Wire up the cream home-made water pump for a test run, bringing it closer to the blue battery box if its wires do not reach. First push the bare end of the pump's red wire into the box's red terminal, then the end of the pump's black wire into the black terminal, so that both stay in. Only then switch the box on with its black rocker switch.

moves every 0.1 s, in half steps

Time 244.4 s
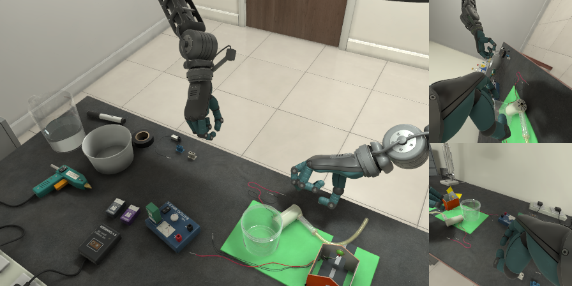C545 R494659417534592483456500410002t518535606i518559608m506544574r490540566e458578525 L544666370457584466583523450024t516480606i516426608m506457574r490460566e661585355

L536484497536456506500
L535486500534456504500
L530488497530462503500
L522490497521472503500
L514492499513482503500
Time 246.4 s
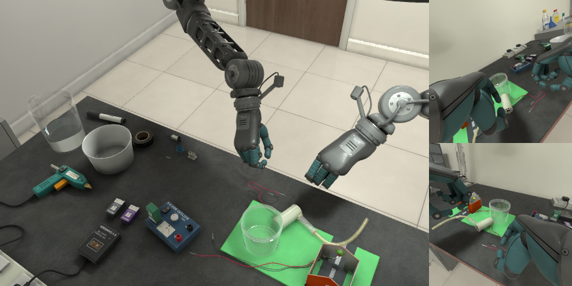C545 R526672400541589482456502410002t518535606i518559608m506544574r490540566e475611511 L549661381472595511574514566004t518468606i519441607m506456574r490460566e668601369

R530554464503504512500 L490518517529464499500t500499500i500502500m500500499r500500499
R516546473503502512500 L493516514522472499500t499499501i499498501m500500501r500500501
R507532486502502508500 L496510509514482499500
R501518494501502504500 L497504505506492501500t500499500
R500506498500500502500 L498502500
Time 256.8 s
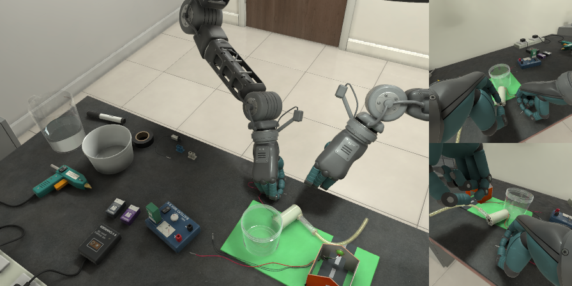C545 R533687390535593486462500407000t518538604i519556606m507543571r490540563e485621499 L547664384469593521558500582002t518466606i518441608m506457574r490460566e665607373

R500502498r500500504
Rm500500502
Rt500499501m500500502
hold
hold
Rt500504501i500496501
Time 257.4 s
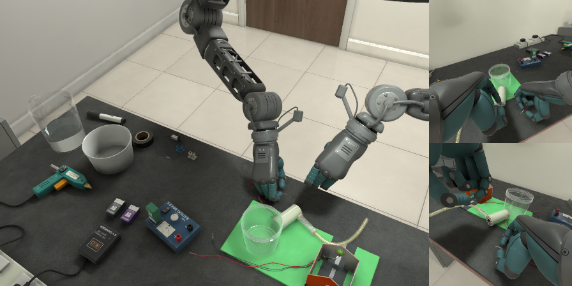C545 R533687390535593486462500407001t517535606i518559607m507544575r490540566e485621499 L547664384469593521558500582002t518466606i518441608m506457574r490460566e665607373

hold
Ri500495500
R500504502t500502500i501495500
Ri501495500
Rt500503500
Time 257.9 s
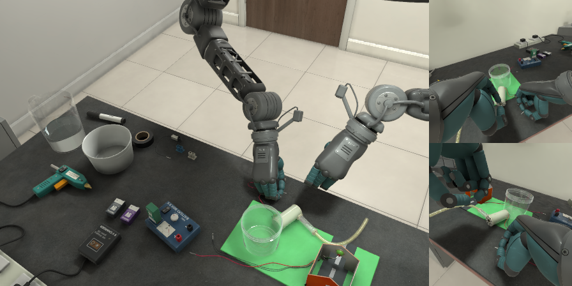C545 R533687390535593486462500407000t518539606i519553608m507544575r490540566e485621499 L547664384469593521558500582002t518466606i518441608m506457574r490460566e665607373

Rt500504500
Rt500499500i500499499
Rt500502498i500496497m500500499r500500499
Rt500505496i501493495m500500497r500500497
Rt501507496i502492495
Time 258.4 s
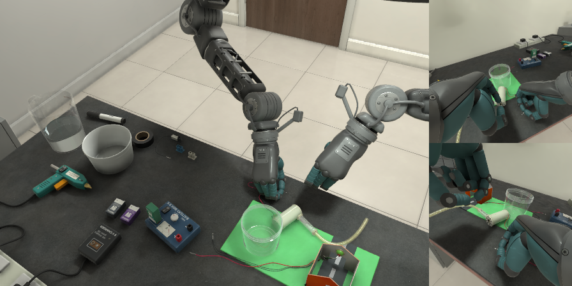C545 R533687390535593486462500407000t518539606i519552608m507544573r490540565e485621499 L547664384469593521558501582002t518466606i518441608m506457574r490460566e665607373

Rm500500497r500500497
Rm500500497r500500497
Rm500500497
Rm500500497r500500497
hold
Rm500500497r500501497
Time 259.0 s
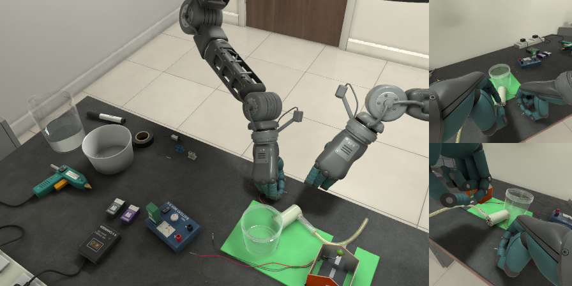C545 R533687390535593486462500407000t518539606i519552608m507544568r490540559e485621499 L547664384469593521558501582002t518466606i518441608m506457574r490460566e665607373

hold
Rm500500497r500501498
R500502502
R500498502m500500497r500501499
R500492500
R500484500t500505497i501494497m500501498r500501499
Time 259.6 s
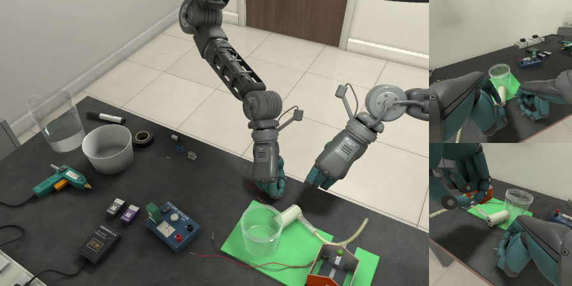C545 R533686390535593486462501407000t518539606i519551608m507544563r490542556e485621499 L547664384469593521558500582002t518466606i518441608m506457574r490460566e665607373

R500482498t500503498i500496498m500501500
R500482500i501496498m500500501r500500501
R500484500m500500502
hold
Rr500500501
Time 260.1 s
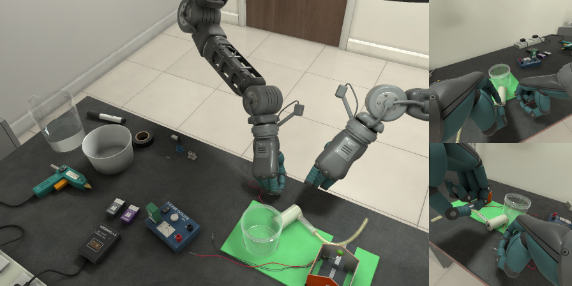C545 R533682390535593486462500407000t518539606i520551608m507545564r490542557e484621499 L547664384469593521558500582002t518466606i518441608m506457574r490460566e665607373

R500500500m500500501
hold
R498498500499500502500
R494494501497496511500
R490486502494490520500
R482478500490482533500
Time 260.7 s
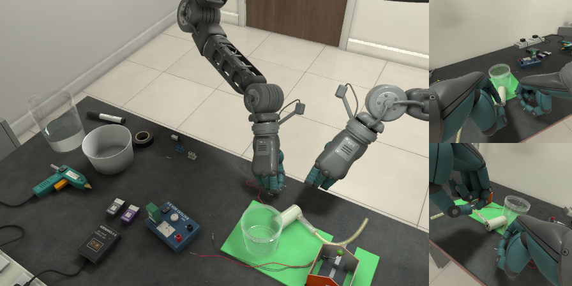C545 R532681390528595485465495406000t518539606i520551608m507545565r490543558e483620500 L547664384469593521558500582002t518466606i518441608m506457574r490460566e665607373

R471474499486476543500
R464472494485474549500
R456472488485474551500
R450474481485472551500
R443478477485472549500e465474490
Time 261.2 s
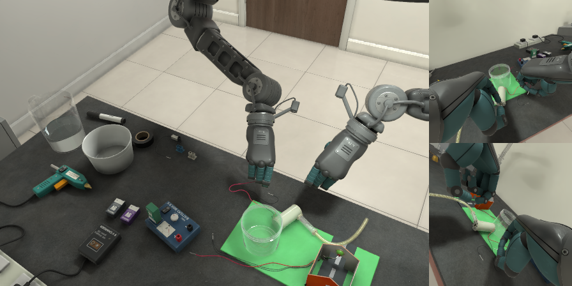C545 R520673387490596474496473404000t518539606i520551608m507545565r490543558e477616499 L547664384469593521558500582002t518466606i518441608m506457574r490460566e665607373

R438480472483472549500
R432482467484472551500
R431486461485474551500t500504498
R428490456485474549500m500500499r500500499
R425494452483472549500
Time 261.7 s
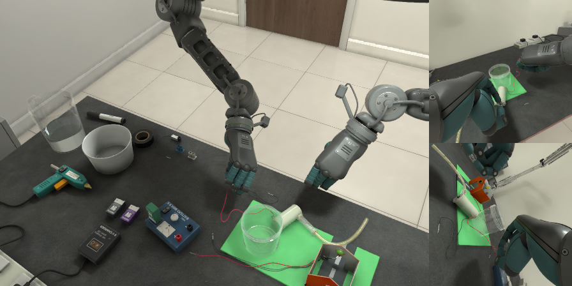C545 R500669377457578454535467412000t518539606i520551608m507545565r490543557e470610496 L547664384469593521558501582002t518466606i518441608m506457574r490460566e665607373

R422498451484472551500t501505498i501495497e488488482
R421502447484474551500e494496477
R422506443485474547500t500503499i500497498m500500499
R429510445487478540500i500496498m499500500e512512472
R439512451491482533500t500504498e506504464
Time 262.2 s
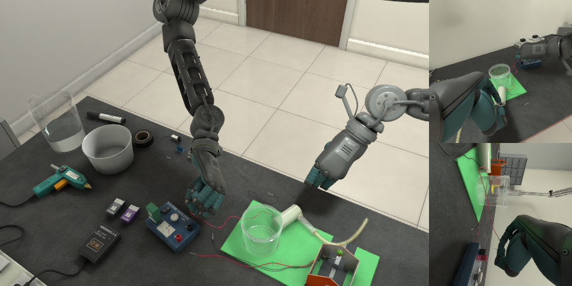C545 R479668362443546432567479429000t518539606i520551608m507545564r490543557e470610490 L547664384469593521558500582002t518466606i518441608m506457574r490460566e665607373

R452510462493488522500m500500501r500500501e502502467
R467506475495492514500e500500475
R485502489498496507500
R497500497m500500501
hold
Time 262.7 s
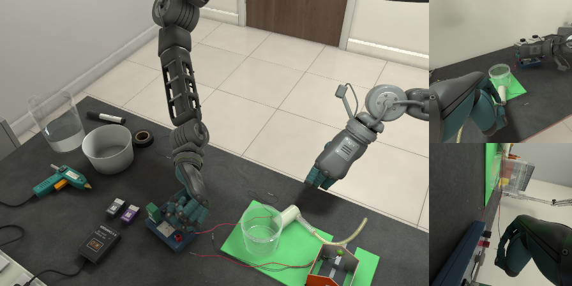C545 R471670356443537427574485434000t518539606i520551608m507545565r490543558e470610485 L547664384469593521558500582002t518466606i518441608m506457574r490460566e665607373

hold
R502502493i501495497
R505506488t501507496i501493495
R505510488t501508496i501492495m500500499r500500499
R503514495m500500498
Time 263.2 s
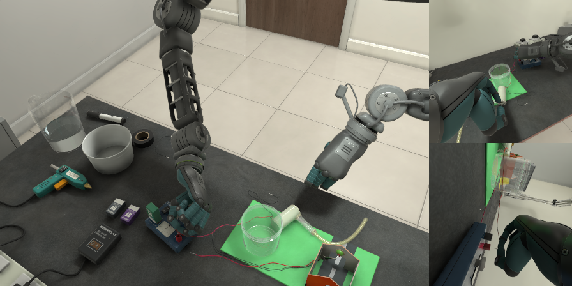C545 R472671354442537427574485434000t518539606i520551608m506545565r490543557e471611483 L547664384469593521558500582002t518466606i518441608m506457574r490460566e665607373

hold
Rr500501499
Rt502509495m500500499
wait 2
R498502499
hold
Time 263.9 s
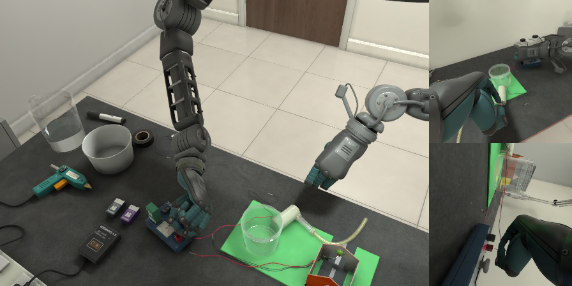C545 R472672354442537427574485434000t517539607i519551608m507545563r490543556e471611482 L547664384469593521558500582002t518466606i518441608m506457574r490460566e665607373

R500506500
R500510500
hold
R500502500
hold
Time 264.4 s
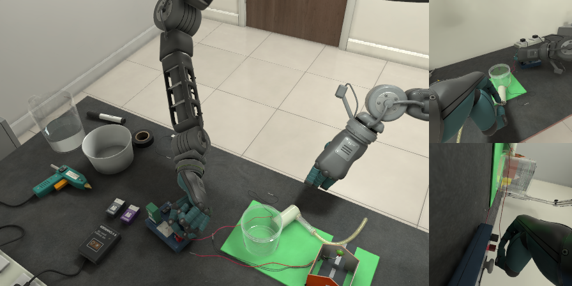C545 R472673354442537427574485434000t517539607i519551608m507545563r490543556e471611481 L547664384469593521558500582002t518466606i518441608m506457574r490460566e665607373

hold
R500504502
R502508501
R502508501
R502506501
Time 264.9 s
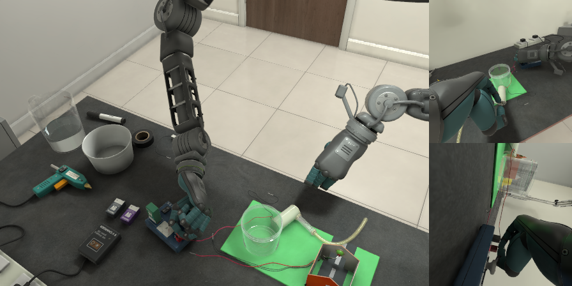C545 R472674354442537427574485434000t517539607i519551608m507545563r490543556e471611481 L547664384469593521558501582002t518466606i518441608m506457574r490460566e665607373

Rt502510494i502490493
Rt502512493i502489492
Rt503514492i503487491
Rt503515490i503486489
Rt503516490
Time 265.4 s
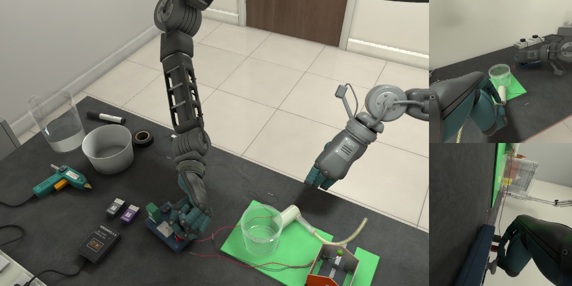C545 R472675354442537427574485434000t517539607i519551608m507545563r490543556e471611481 L547664384469593521558501582002t518466606i518441608m506457574r490460566e665607373

R502502501t502511493i502490492m500500502r500499502
R500498502t501503497i500500497m500499507r500497506
R500492498t501497499i499507499r500499507
R497486495t501496500i499508500m500499506r500499506
R494482493i499507501r500499505
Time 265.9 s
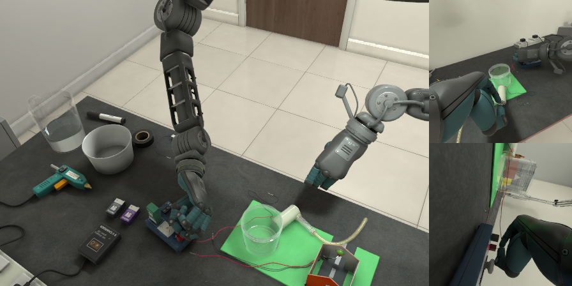C545 R472673353442537427574485434000t518538605i519556607m507543570r490542563e471611481 L547664384469593521558500582002t518466606i518441608m506457574r490460566e665607373

R494484493i500503501m500500502
Rm500500502
R500496498m500500502
Rm500500503
Ri499499500
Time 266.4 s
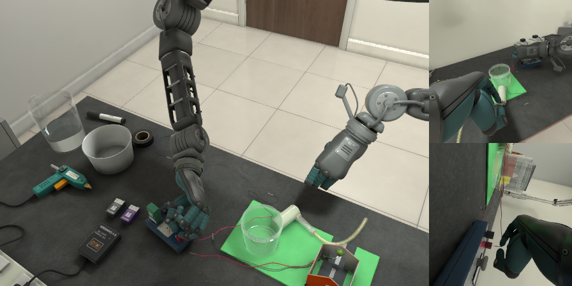C545 R471671353443537427574485434001t518535606i519559608m507543573r490540566e471611481 L547664384469593521558500582002t518466606i518441608m506457574r490460566e665607373

hold
Rt499504500i500495500
Rt500504500
Ri501495500
Rt500503500i501495499
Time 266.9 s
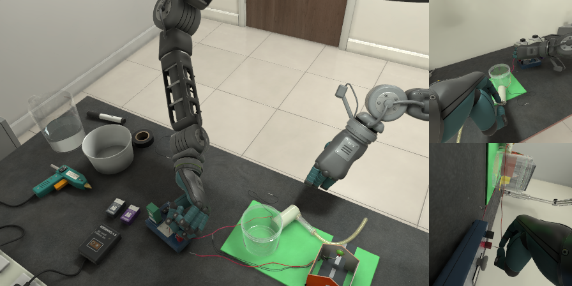C545 R471671353442537427574485434000t518539606i519554608m507543575r490540566e471611481 L547664384469593521558500582002t518466606i518441608m506457574r490460566e665607373

R500502500t500503500i501495499
R500506500t500503500i501495499
R500508500t500504500
R500510502t500505499
R502512501t500505499
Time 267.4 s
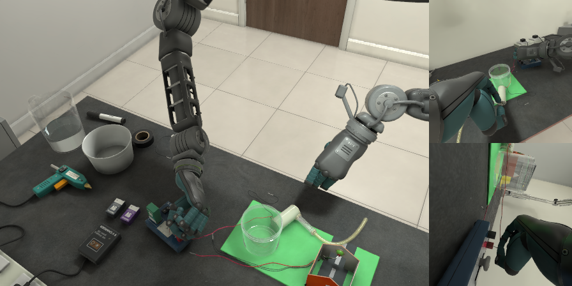C545 R471672352442537427574485434000t518541608i520551609m507543575r490540566e471611481 L547664384469593521558501582002t518466606i518441608m506457574r490460566e665607373

R503512503t500504497i500496497m500500499
R503510503t500505496i500494496m500500498r500500498
Rm500500497
Rr500500497
Rt501505497m500500498
hold
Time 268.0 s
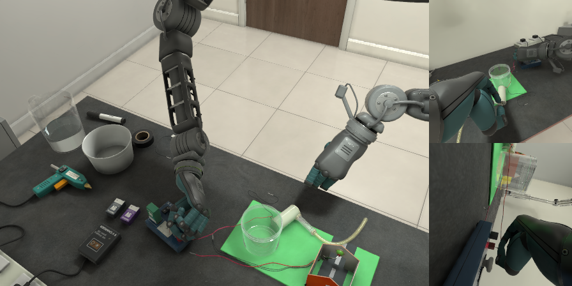C545 R471673352442537427574485434000t517541607i519551609m507543572r490540563e471611480 L547664384469593521558501582002t518466606i518441608m506457574r490460566e665607373

R504506507
R505504511
R503504514
R503508514
R505510511
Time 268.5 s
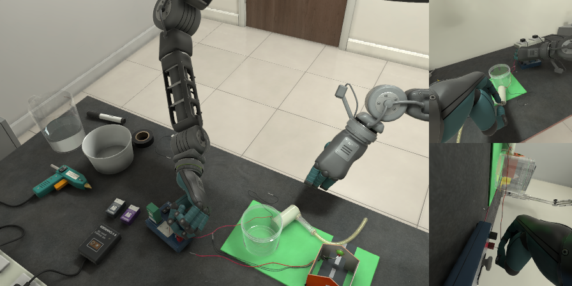C545 R471673354442537427574484434000t517541607i519551609m507543571r490540563e471611482 L547664384469593521558501582002t518466606i518441608m506457574r490460566e665607373

R504510507
hold
R501508504
hold
Rt502507496i502493496m500500499r500501499
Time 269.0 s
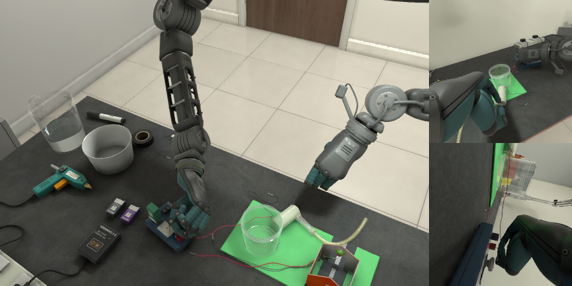C545 R472673354442537427574485434000t517541607i519551609m507543571r490540563e471611482 L547664384469593521558501582002t518466606i518441608m506457574r490460566e665607373

hold
R501502504t502506496i501494496
R501498506t501500498i497499497m499500501r500500501
R499496506t501493501i496506499m499500503r500499503
R499494502t502491500i498510500m500500504r500499504
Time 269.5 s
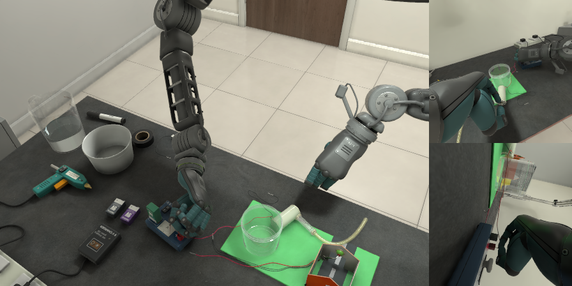C545 R472673355442537427574485434000t517540606i520553607m506543571r490541563e471611482 L547664384469593521558500582002t518466606i518441608m506457574r490460566e665607373

Rt501492500i498510500m500500502
Ri499505500m500500501
Rm500500501
hold
hold
R505496505 L498502500
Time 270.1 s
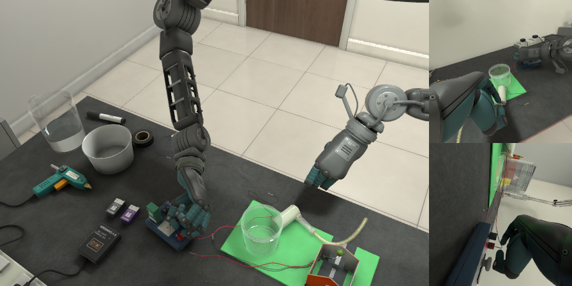C545 R472672355442537427574485434005t518532606i518561608m506543574r490540566e471611483 L547664384469593521558500582002t518466606i518441608m506457574r490460566e665607373

R511492512 L495504503
R518486522 L490508509
R522482530 L486512510
R517480527500502498500 L484514510
R509476520499504496500 L484514510500502502500
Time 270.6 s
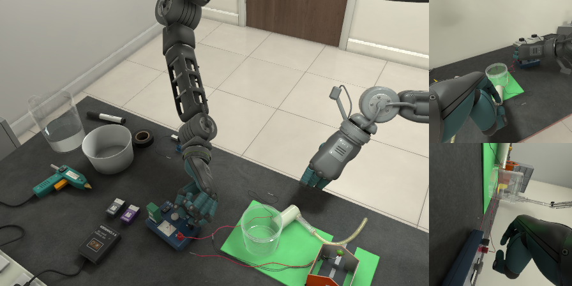C545 R476669360442538427573484434005t518532606i518561608m506543574r490540566e471611490 L544666386469593521558500582002t518466606i518441608m506457574r490460566e662610374

R497468523495508487500 L482514511
R488462534492514475500 L481514509
R475466541490520465500 L482516511502500500500
R466470539488524460500 L484516510
R464474538486526458500 L485516506
